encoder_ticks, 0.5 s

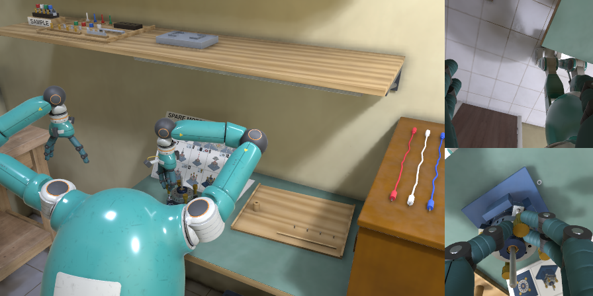R joints 132 52 -67 120 -67 93 -125, 358 -26 1001, 4 3 -100, 70 71 5, 7, tips 0 -14 145, 12 10 146, -12 12 145. L joints 124 109 -53 121 -51 115 -37, 320 341 1095, 0 0 -100, 0 -100 0, 126, tips 0 75 145, 12 -74 147, -12 -74 147. Torso joints 376. Camera -834 -500 1815, 86 20 -46, 22 -98 0
3549,2640,1280,3417,1285,3103,621,7,0,-14,145,12,10,146,-12,12,145,3463,3286,1442,3429,1466,3362,1625,126,0,75,145,12,-74,147,-12,-74,147,376

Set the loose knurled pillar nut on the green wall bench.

3559,2527,1193,3253,1223,3072,811,0,0,-7,143,12,6,145,-12,7,144,3460,3288,1439,3432,1465,3358,1624,126,0,75,145,12,-74,147,-12,-74,147,378
